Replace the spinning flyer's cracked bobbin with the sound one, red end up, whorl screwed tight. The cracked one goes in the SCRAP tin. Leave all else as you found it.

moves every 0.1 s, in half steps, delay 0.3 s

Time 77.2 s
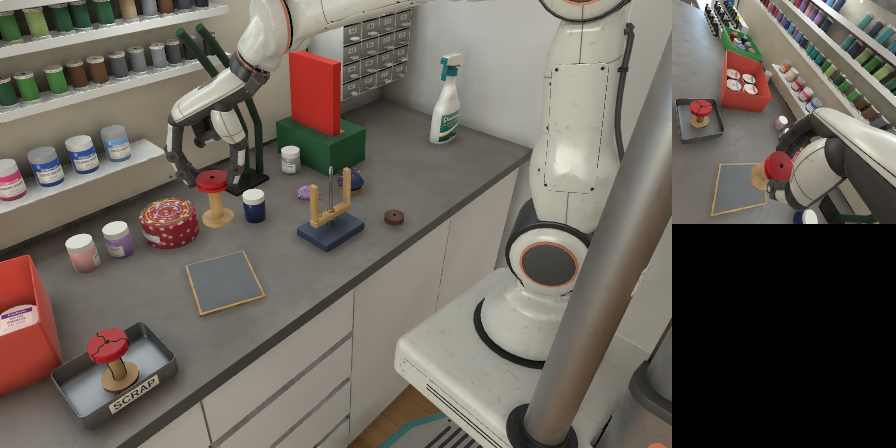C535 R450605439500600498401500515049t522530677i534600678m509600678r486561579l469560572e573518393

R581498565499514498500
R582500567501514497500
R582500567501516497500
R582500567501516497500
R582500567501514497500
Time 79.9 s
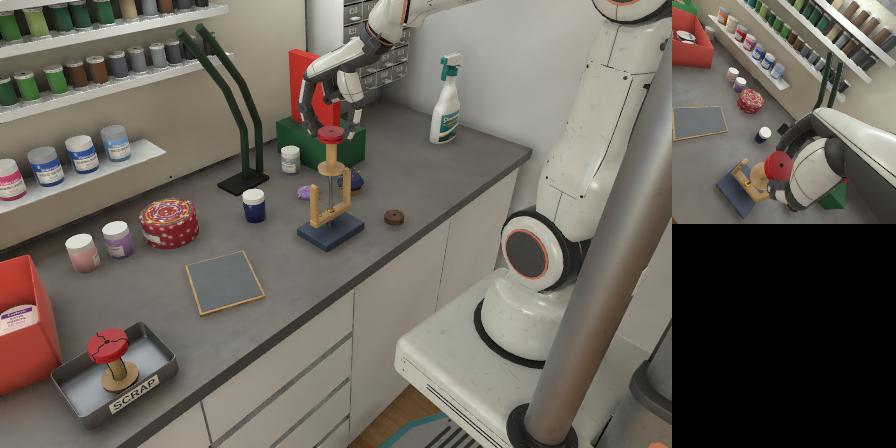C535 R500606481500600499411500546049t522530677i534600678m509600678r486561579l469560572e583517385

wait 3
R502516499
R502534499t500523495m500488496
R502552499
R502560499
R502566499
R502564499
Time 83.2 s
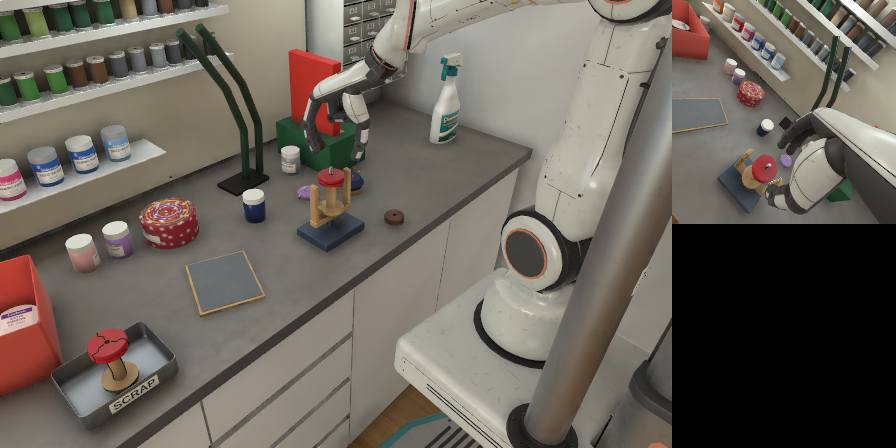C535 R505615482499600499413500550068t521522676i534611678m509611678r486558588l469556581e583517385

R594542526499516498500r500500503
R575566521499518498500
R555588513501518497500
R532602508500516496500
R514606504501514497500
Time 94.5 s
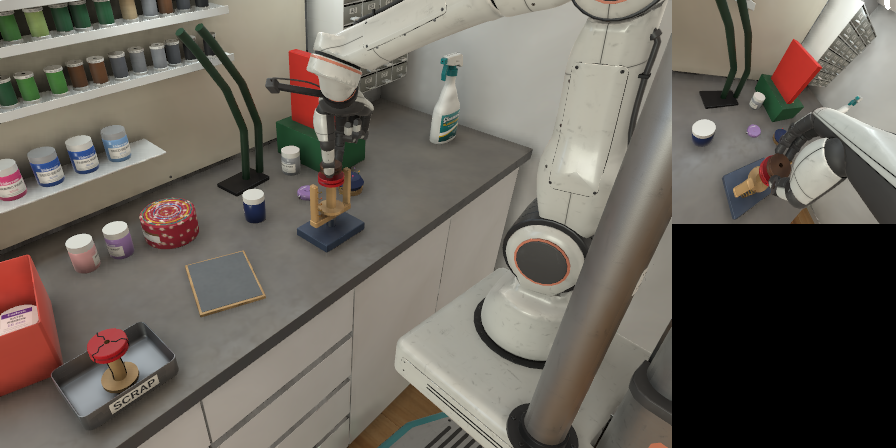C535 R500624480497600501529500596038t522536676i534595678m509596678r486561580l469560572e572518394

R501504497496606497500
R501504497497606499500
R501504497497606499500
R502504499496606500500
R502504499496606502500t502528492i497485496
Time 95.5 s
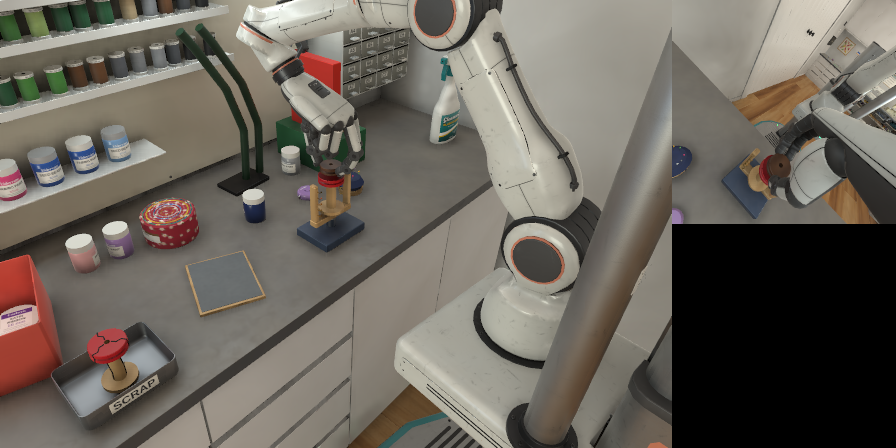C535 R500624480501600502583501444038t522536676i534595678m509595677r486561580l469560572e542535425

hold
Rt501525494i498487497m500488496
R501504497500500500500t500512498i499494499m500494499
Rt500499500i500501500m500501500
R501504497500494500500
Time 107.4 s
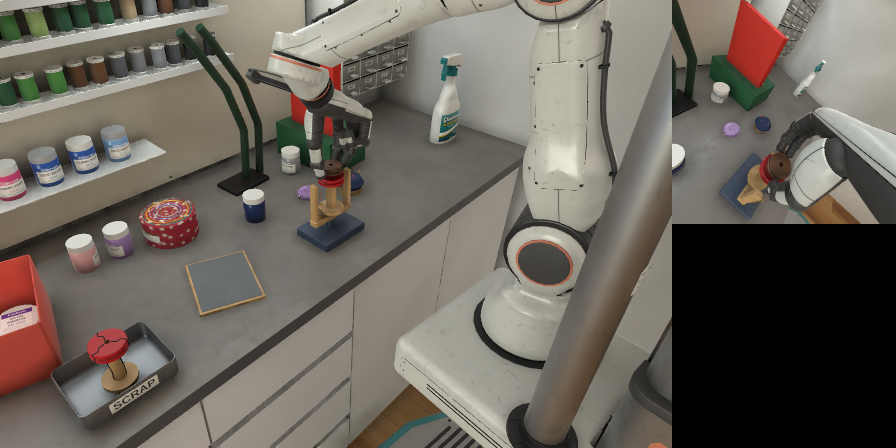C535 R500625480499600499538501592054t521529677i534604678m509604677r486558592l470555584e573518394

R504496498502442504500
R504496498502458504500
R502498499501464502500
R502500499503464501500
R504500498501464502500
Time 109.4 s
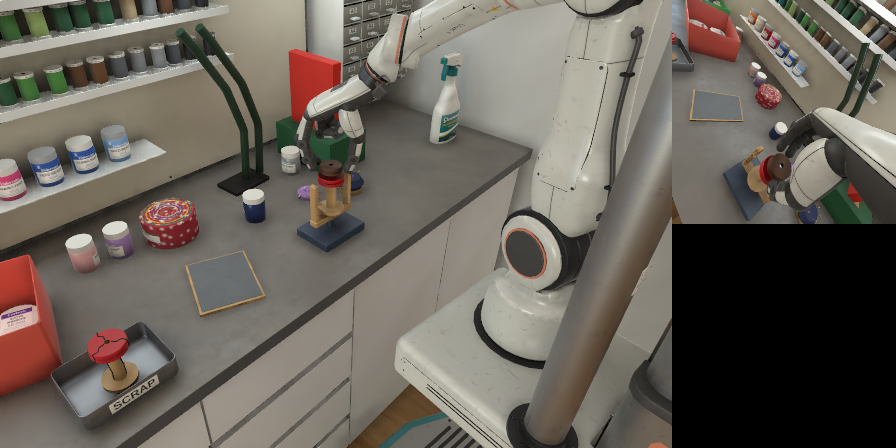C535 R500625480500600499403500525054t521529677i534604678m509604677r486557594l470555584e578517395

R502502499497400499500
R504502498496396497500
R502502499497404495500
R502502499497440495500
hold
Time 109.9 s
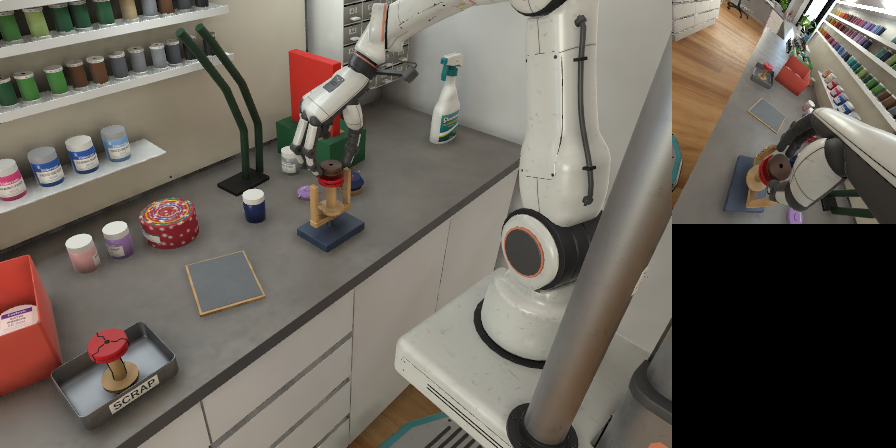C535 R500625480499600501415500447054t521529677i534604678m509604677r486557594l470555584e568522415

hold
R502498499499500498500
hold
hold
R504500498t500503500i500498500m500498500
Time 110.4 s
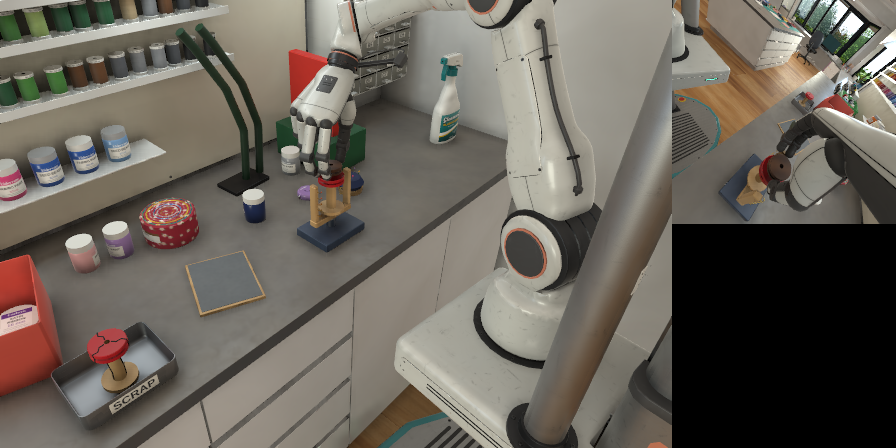C535 R500625480501600500448500415054t521529677i534604678m509604677r486557594l470555584e560528426

Rt500508500i500493500m500493500
Rt501503500i499500500m499500500
Rt501511498i499496499m499496499r500501497l500501498
Rt502521495i499492498m499492497r500500496l501500496
R501498497500506500500t503529492i499487497m500487496r500500496l501501496
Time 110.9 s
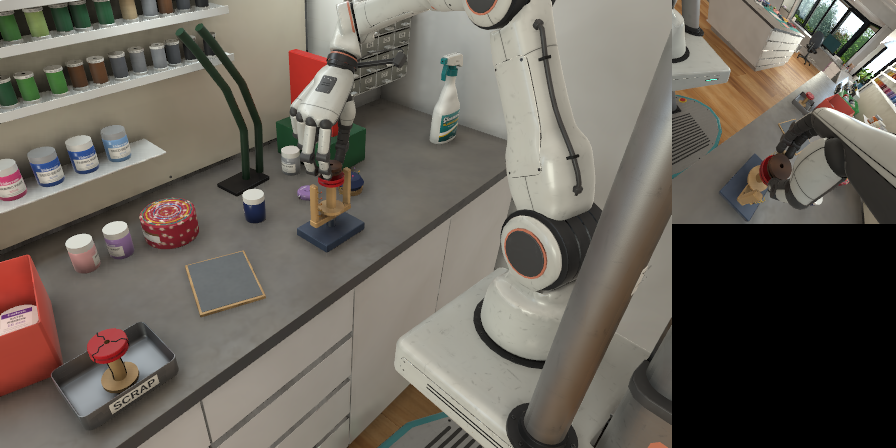C535 R500625480501600500448501415045t521533677i534599678m509599677r486557594l470555584e560528426

R500496496500544500500r500500496l501501496
R500496496501584502500t503528492i499488498m500489497r500500496l501501496
R503496496501602502500r500501496
R503496496501606502500r500501496l500501497
R501496497502598504500r500501496l500501497
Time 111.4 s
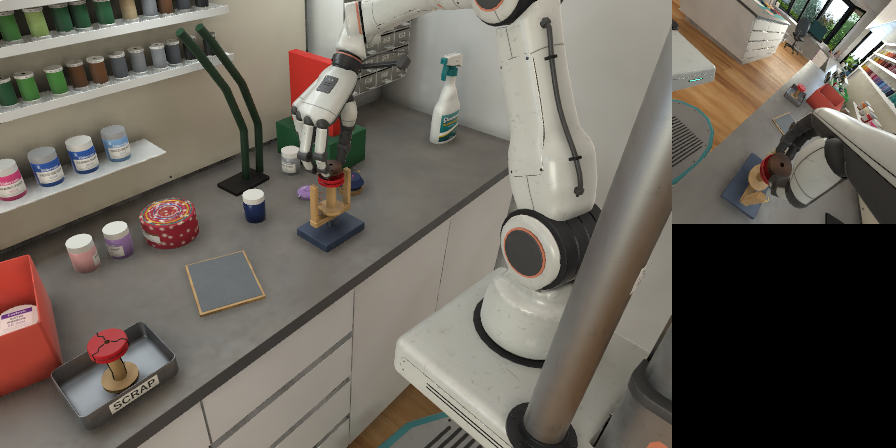C535 R500625480502600499424501435039t521537676i533596677m509597676r486557587l470557578e565525420

R501496497504590503500r500501496l500501497
R501496497504576503500
R501496497504564503500r499501497l500501498
R501496497503554501500
R501496497502550499500r499502498l500501499
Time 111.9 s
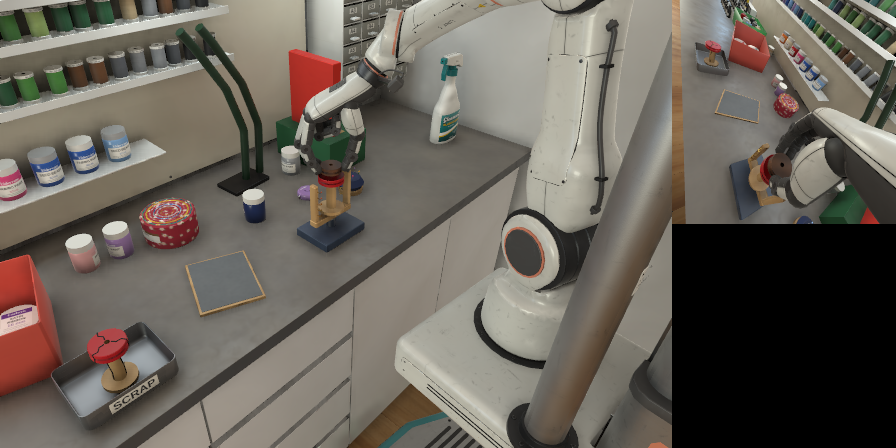C535 R500625480501600497401501517038t521537676i534596677m509597677r486558582l470558574e576518398

R501498497502546499500
R501498497503540501500
R501496497502534499500
R502496499502532499500
R502498499502532499500
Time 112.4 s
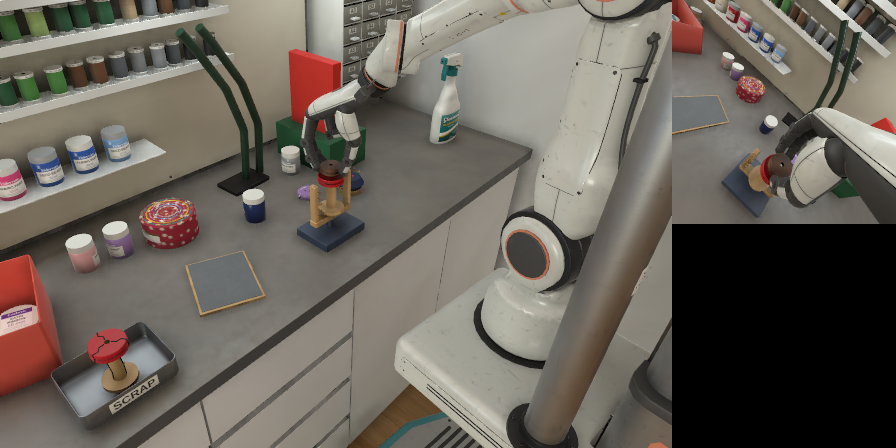C535 R500625480499600498419501559038t521538676i534596678m509597677r486560580l469559572e582517388

R502498499502532499500
R502498499502532499500
R502496499499534498500
R502496499499534498500t504526493m500488496r500502499
R502498499502534499500
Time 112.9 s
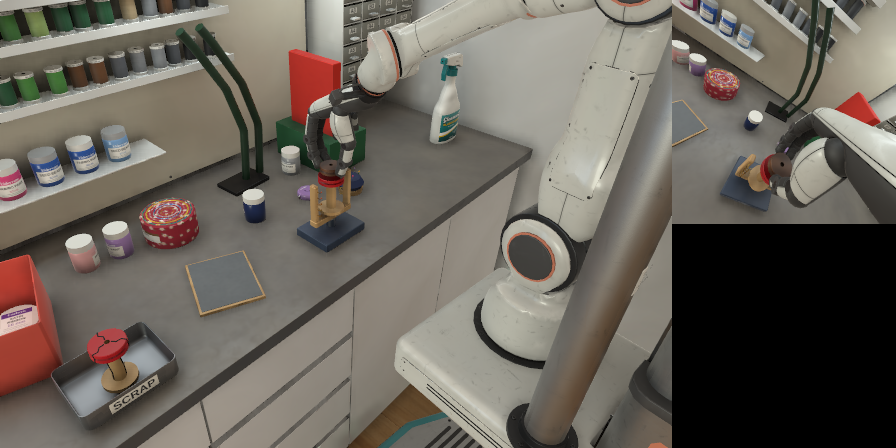C535 R500625480499600499441500580038t521538676i534597678m509597677r485560580l469559572e584517385

R502498499502536499500
R502498499499536498500i498487497
R500498500499536498500
R500498500499548498500
R502498499500566500500
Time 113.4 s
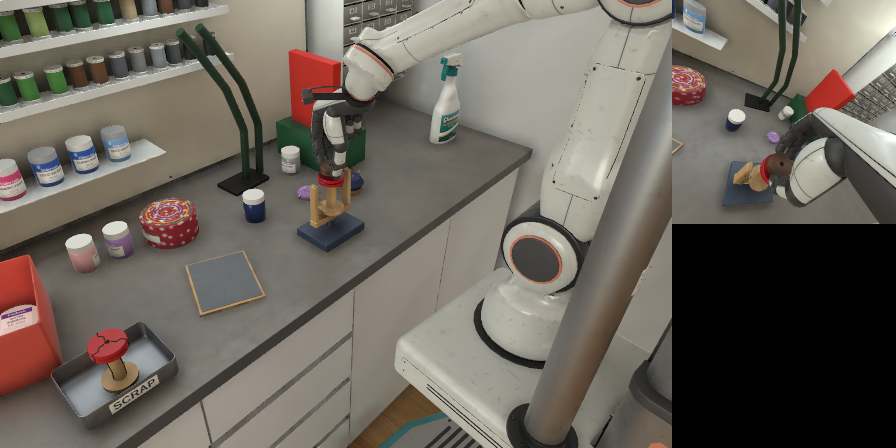C535 R500625480498600499467500594038t523538676i534597678m509597677r486561579l469559572e584517385

R502498499500578500500
R500498500499586498500
R500498500499594498500
R502498499497602499500
R502498499497604499500
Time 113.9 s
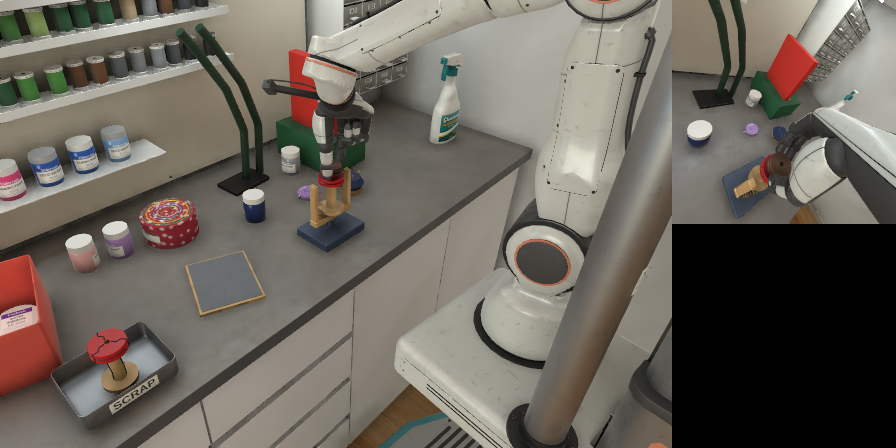C535 R500625480498600501533500594038t524538676i534597678m509597677r486561579l469559572e573518394

R502498499497604499500t500526492i498486496
R504498498496604500500
R504500500496604500500
R504500498496604500500
R504500498496604502500
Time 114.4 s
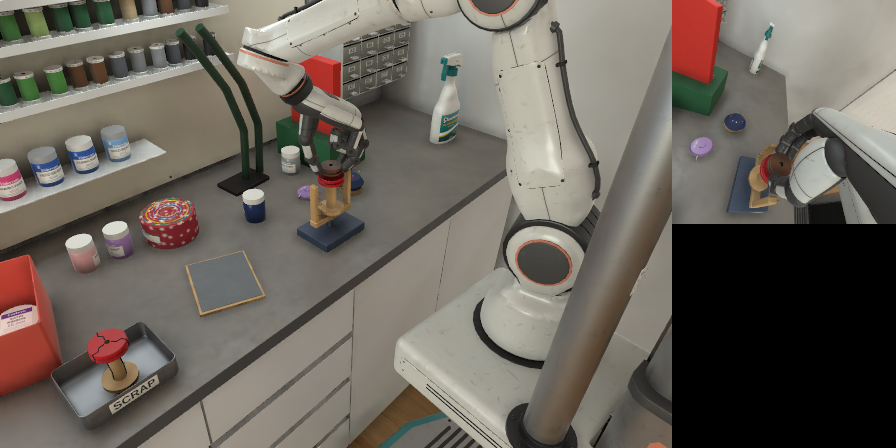C535 R500625480499600503594500534038t523538676i534597678m509597677r486561579l469559572e553524406

R504500498497604504500
R505498497497604504500
R504498495496598502500
R503498496496562502500
R503498496497520504500
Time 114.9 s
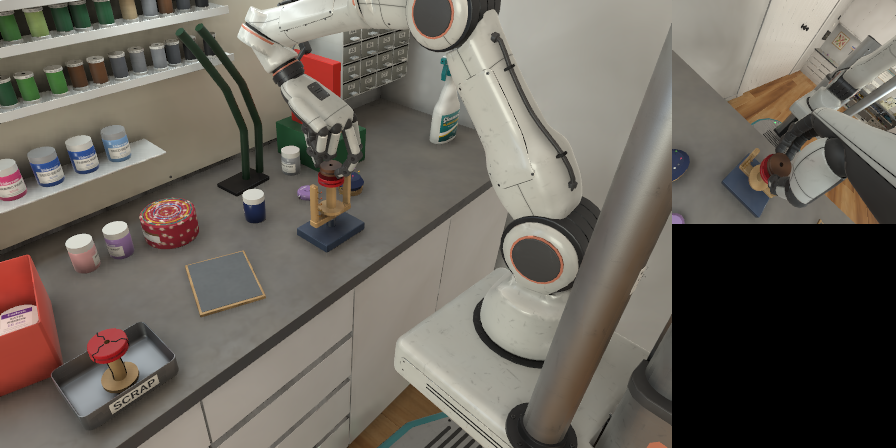C535 R500625481501600503580501439038t523537676i534596677m509596677r486561579l469559572e542535424

hold
hold
Rt501514497i499494499m500495499
Rt499500500i500500501m500499500
Rt500499500i500501500m500501500
R503500496499492503500t500499500i500502500m500502500
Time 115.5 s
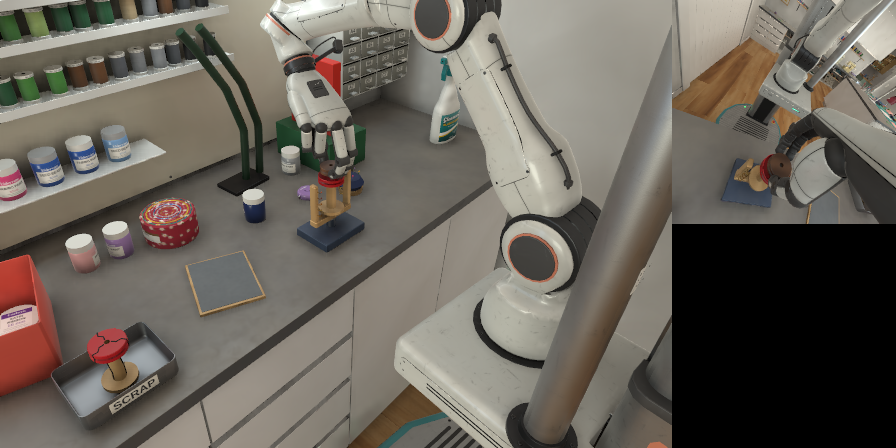C535 R500625481502600501552500414039t522536676i534596677m509596677r486561579l469559572e544537430

R503500496499454503500t500500499i500503500m500503500
R501498497500414500500t500499500i500503500m500503500
R501498497502398499500t499496500i500505500m500505500r500498505l501498504
R501498497502394499500t499496500l500498504
R502498499501394497500t499497500i500503500m500504501r500497509l501497508
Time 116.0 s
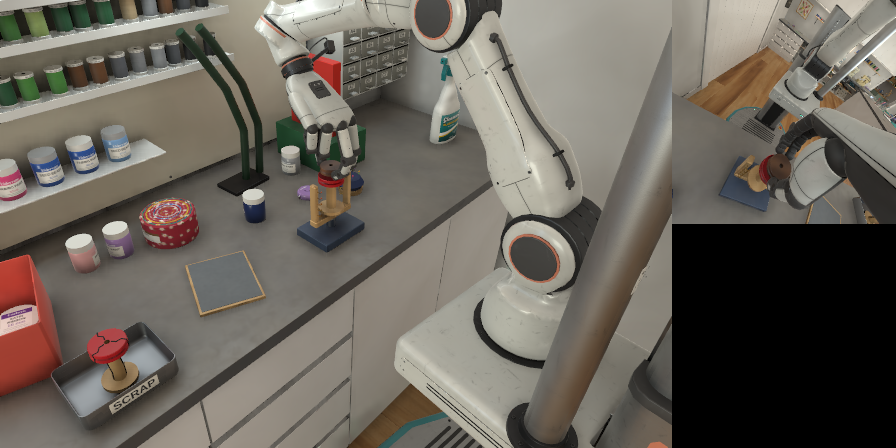C535 R500625480500600501576501435046t523532676i534599678m509599677r486561579l469559572e543536426

R502496499501394497500t499500500i500502500r500499506l500499505
R503496501502392499500r500500505l500500504
R504496500502394499500r500500503l501500502
R504496498502394499500r500500503l501500502
R502496499500396500500r500500503l501500502
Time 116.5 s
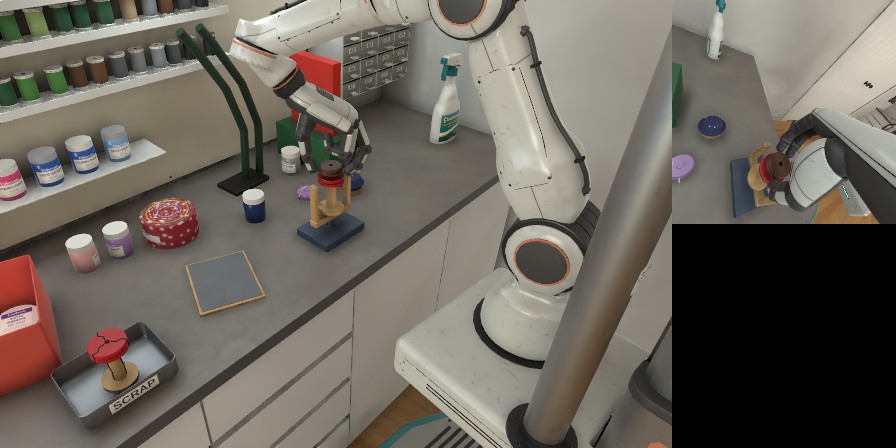C535 R500625480499600501595501530054t521529676i534604678m509604678r486558589l469556581e550525410

R502496499501396502500r500499502l500500502
R504498498501400502500r500499502
R504498498503410501500l501499501
R504498498504420503500
R502498499502428504500
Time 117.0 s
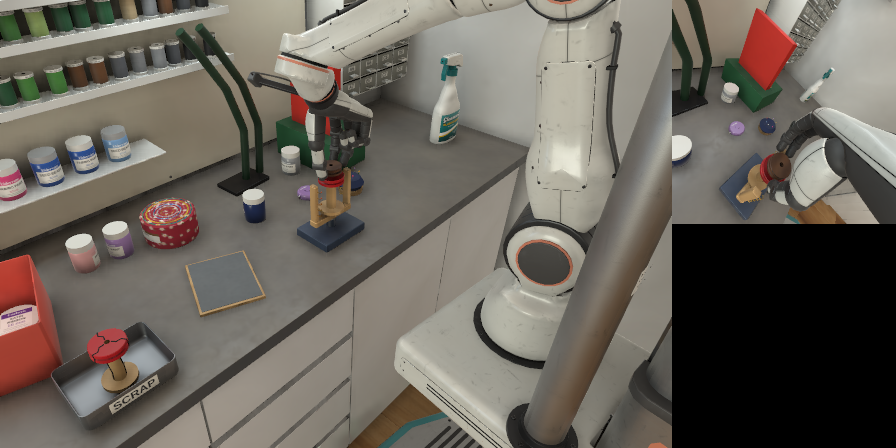C535 R500626480500600499528501596054t521529677i534604678m509604678r486558593l469556584e573518394

R502496499501444502500
R503496501501458502500
R503498501499466503500
R503498501499468503500
R503498501501466502500
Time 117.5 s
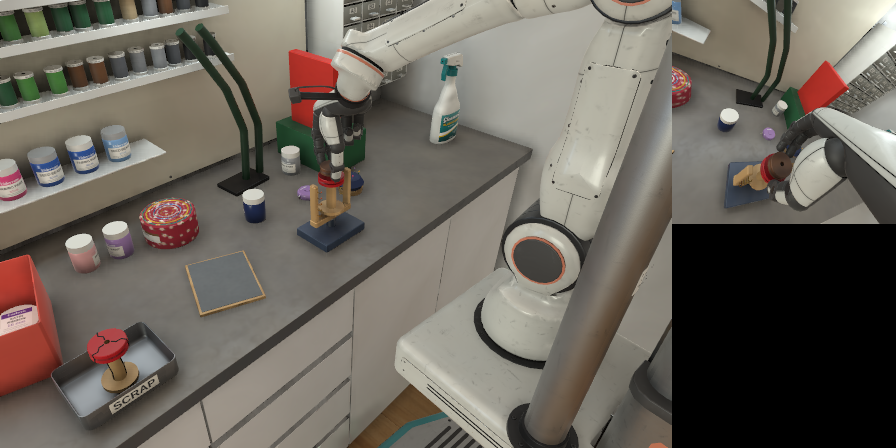C535 R500626480500600499472501596054t521529676i534604678m509604678r486557594l470555584e582517387

R503498501501466502500
R503498501501466502500
R501498502501468502500
R500498500499468503500
R502498499499468503500
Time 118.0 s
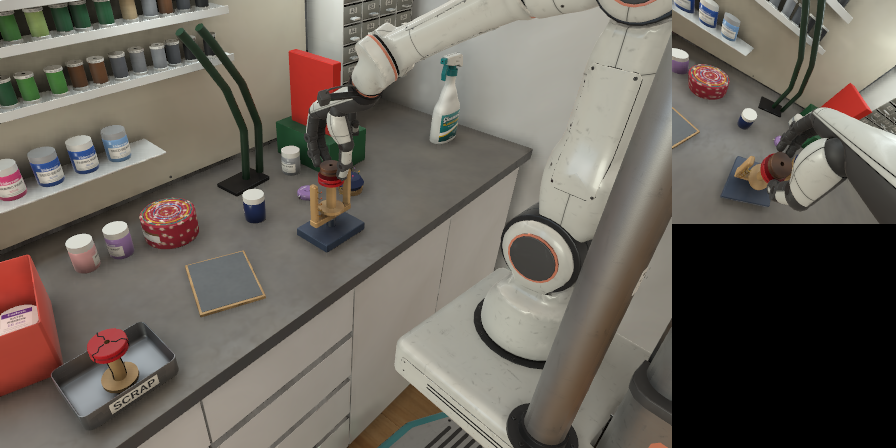C535 R500626480500600499440501580054t521529676i534604678m509604678r486557594l470555584e584517385

R503498501498470501500
R501500502498470501500
R501500502500464500500
R503498501500456500500
R502498499498452501500
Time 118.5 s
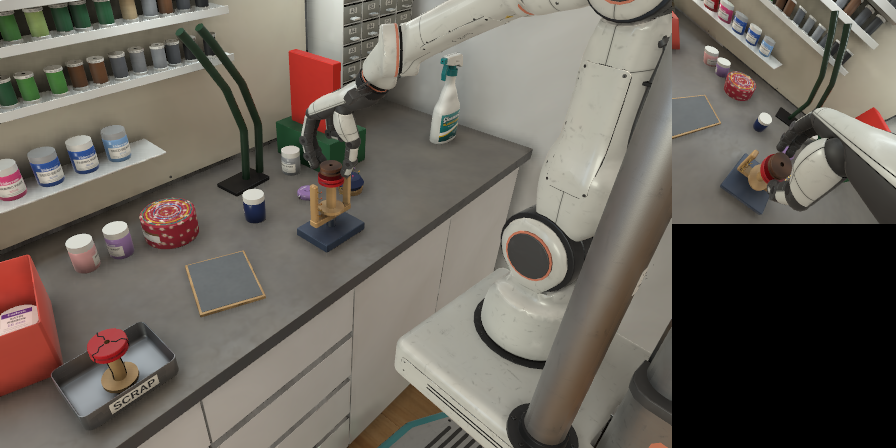C535 R500625480500600499419501558054t521529676i534604678m509604678r486557594l470555584e582517388

R500498500499452503500
R501500502500446500500
R503502501499432498500
R503502501497420499500
R503502501497410499500
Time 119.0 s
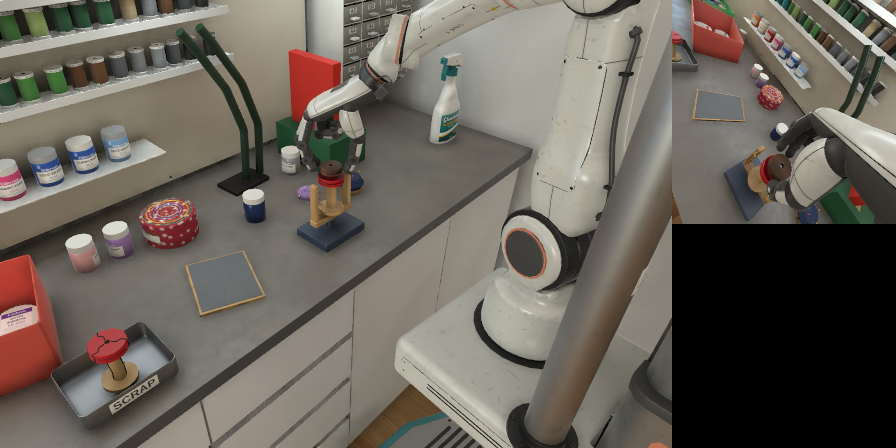C535 R500625480500600500401500516054t521529676i534604678m509604678r486557594l470555584e577518397

R502502499497400499500
R502502499496396497500
R502502499498398496500
R503500501498432496500
R502500499
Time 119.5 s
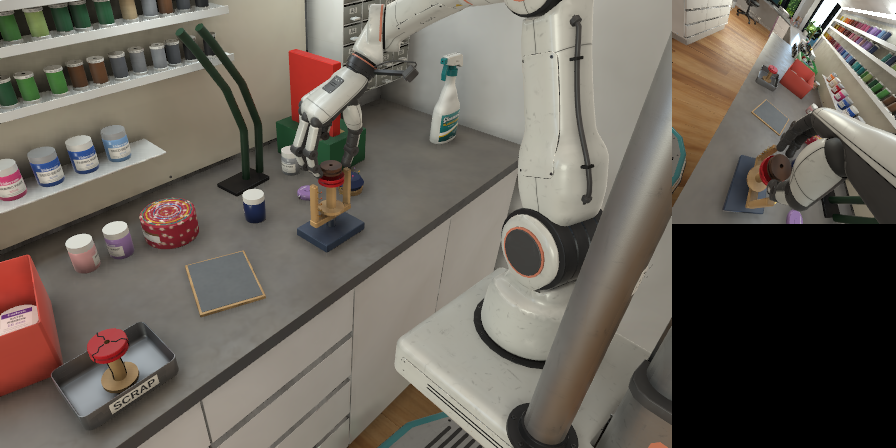C535 R500625480500600501425500434054t521529677i534604678m509604678r486557594l470555584e565524419

R504500498498496496500
hold
Rt500502500i500499500m500498500
Rt500507500i500493500m500493500
Rt500502500i499497500m500498500
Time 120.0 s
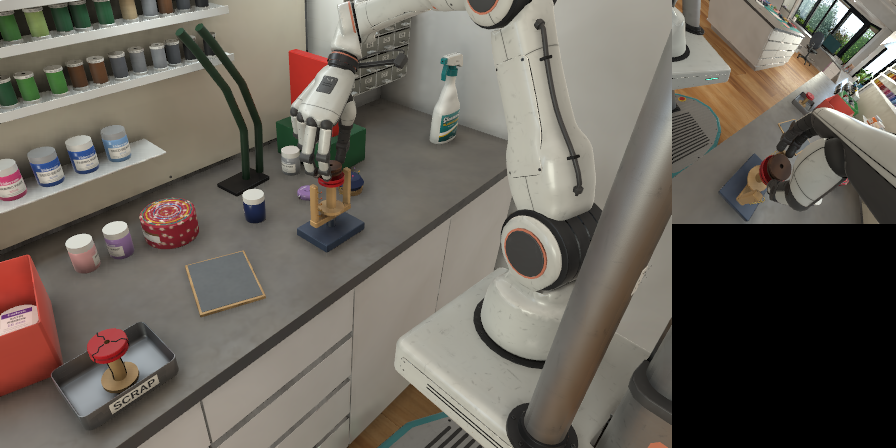C535 R500625480501600500448500414054t521529676i534604678m509604678r486557594l470555584e560528426

Rt501509499i499496500m500496499r500500498l500501499
Rt502519496i499493498m500493497r500500496l500500496
Rt503529492i499488497m500488496r500500496l501500496
R501498497500502500500r500500496l501501496
R500498496500536500500t502528492i499488497m499488496r500500496l501501496
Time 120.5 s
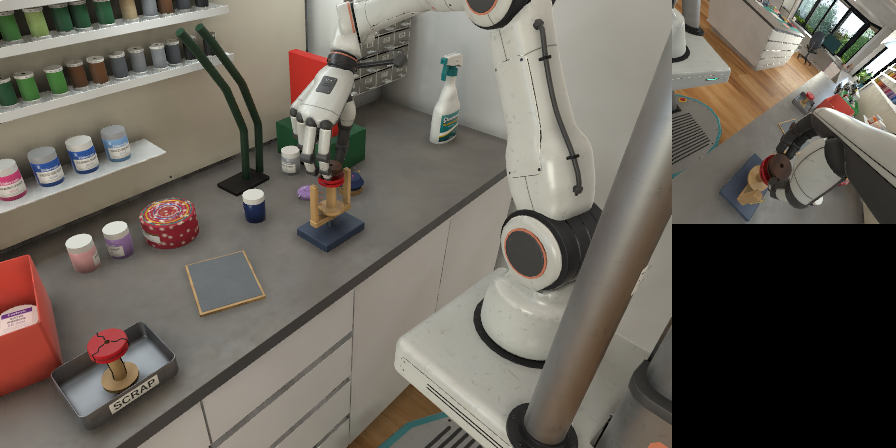C535 R500625480501600500448501414041t521535676i533597677m509597677r486557592l470556583e560528426

R500496496500578500500r500500496
R503496496499600503500r500501496l500501497
R501496497502606504500m500488497r500501496l500501497
R501496497502598504500
R501496497504588503500t503528492r499501496l500501497
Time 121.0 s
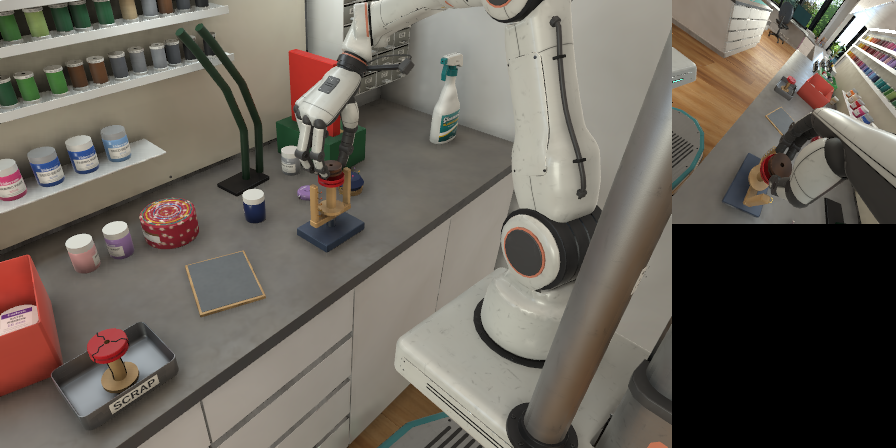C535 R500626480502600498415501448038t521537676i534596677m508596676r486557585l470557577e567523417

R501496497503580501500
R501496497503566501500
R501496497504554503500m500488496r500502499l500501499
R501496497503552501500
R501498497502550499500
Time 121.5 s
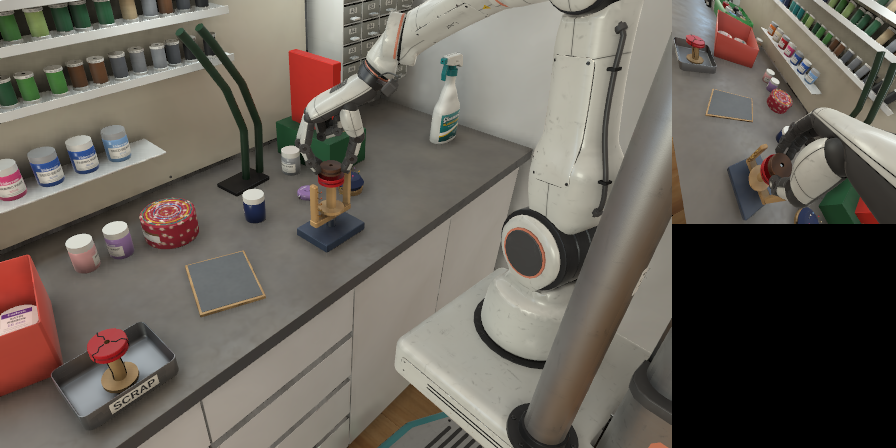C535 R500626480501600497402501520038t521537676i534596677m508597677r486558581l469558573e576518399

R502498499503542501500r499502499
R502496499503534501500
R502498499502532499500
R502498499502532499500
R502496499500532500500
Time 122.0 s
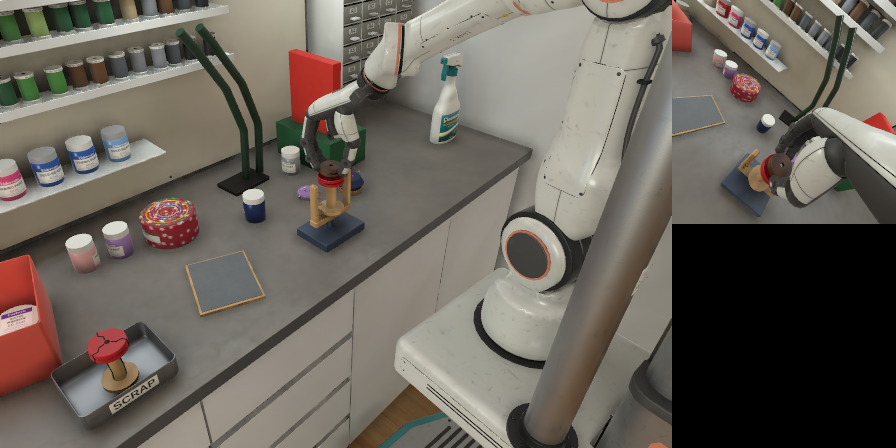C535 R500626480499600498422500563038t521537676i534596677m509597677r485561579l469559572e582517387

R502498499500532500500
R502498499502532499500
R502498499502532499500
R502498499500534500500
R502498499500536500500
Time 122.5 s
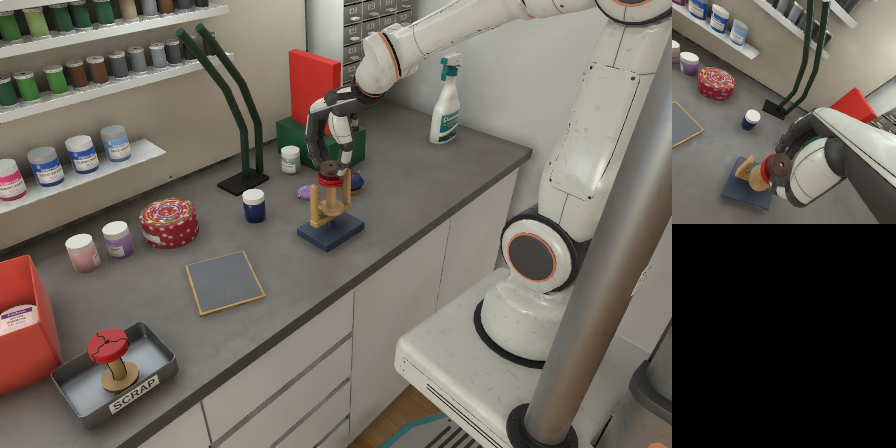C535 R500626480499600499442500582038t522538676i534596677m509597677r485561579l469559572e584517385

R502498499499536498500
R502496499499534498500
R502498499500544500500
R502498499500562500500
R502498499500574500500
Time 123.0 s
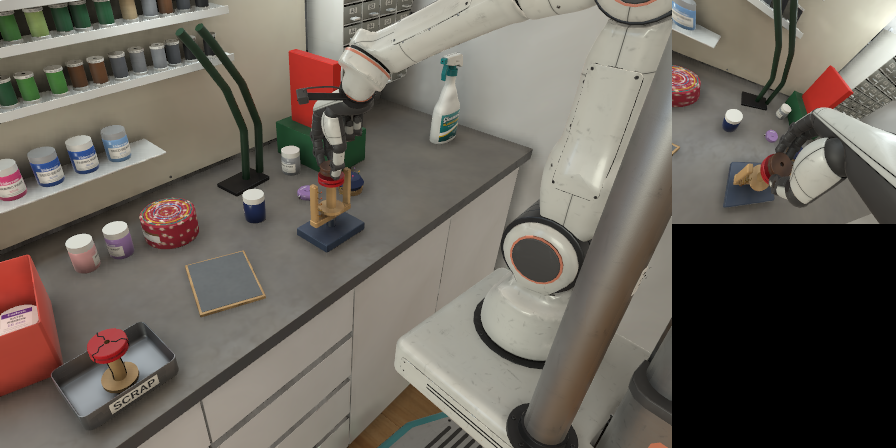C535 R500626480499600499475501597038t522538676i534597677m509597677r485561579l469559572e583517387

R502498499499584498500
R502498499499592498500
R502498499497600499500
R504498498497602499500
R504498498497604499500
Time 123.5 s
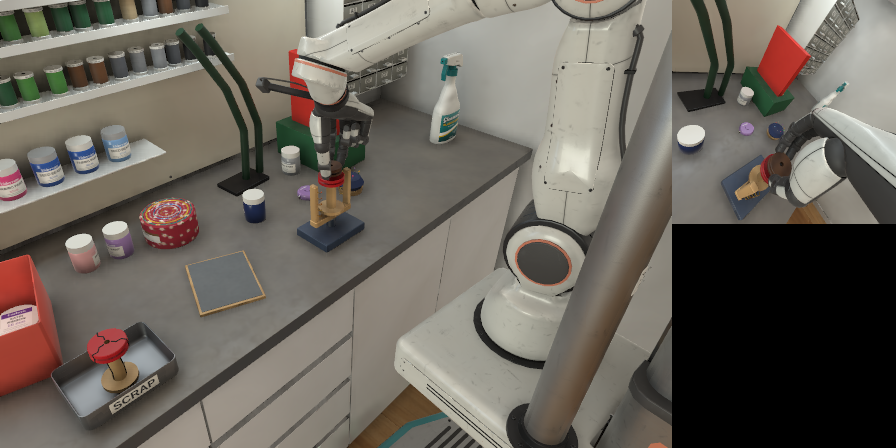C535 R500626480498600501537500593038t523538676i534597677m509597677r485561579l469559572e574517393

R504498498497604499500
R504498498496604500500
R505498497496604500500
R505500497496604502500
R505500497498604501500
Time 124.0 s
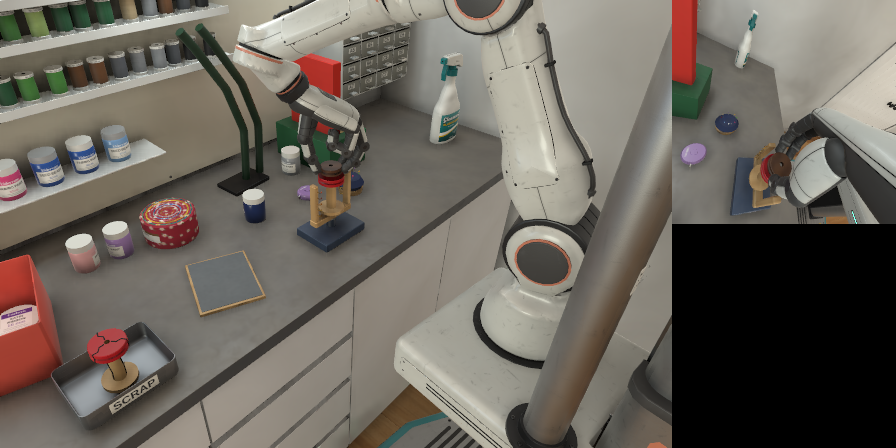C535 R499626480500600502599500510038t523538676i534597677m509597677r485561579l469559572e547528413

R504500495496604502500
R504500495497602504500
R504498495496572502500
R504498495496530502500
hold
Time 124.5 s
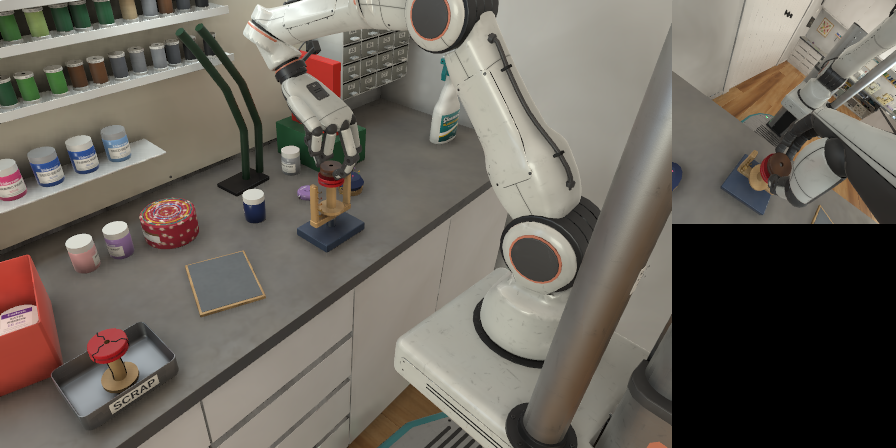C535 R500626481501600502570501429038t523537676i534596677m509596677r485561579l469559572e542536426

hold
Rt500518495i498493498m500492497
Rt500504499i500498499m500498499
Rt500499500i500501500m500501500
R502498495501492502500i500502500m500502500
R503500496501454502500t500499500i500503500m500503500
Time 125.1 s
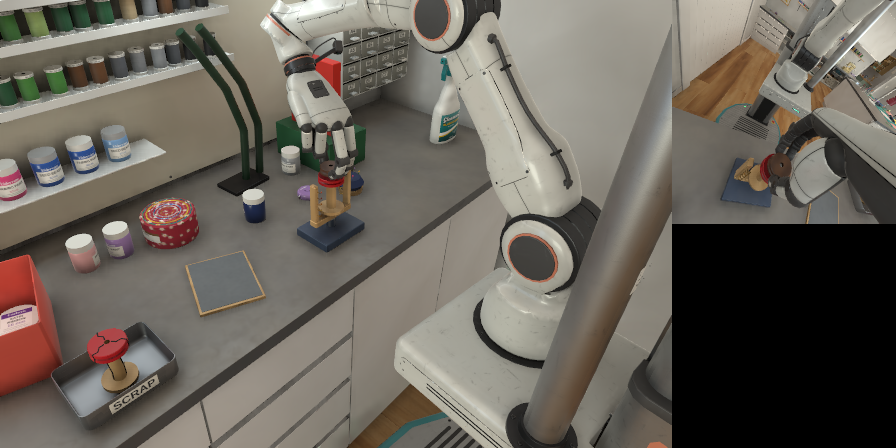C535 R500626481501600501552500414038t523537676i534596677m509596677r485561579l469559572e544537430

R503500496500414500500i500503500m500503500
R502498495499398498500t499495500i500505501m500505501r500499502l500499502
R503496496501394497500t498495500r500500505l501496504
R504498498502392499500t498496500m500503501r500499506l501498506
R504498498502394499500t499499500r501495507l502497506
